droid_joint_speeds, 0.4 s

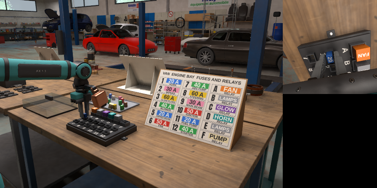R joints 6 -19 117 0 82 82, 462 -40 62, 0 0 -100, 100 3 0, 22. Base. Camera -164 -961 483, 72 63 -28, 65 -76 -1

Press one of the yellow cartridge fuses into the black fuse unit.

[0.00, 0.00, -0.07, 0.00, 0.06, 0.00, 0.80, 0.000, 0.000, 0.000]
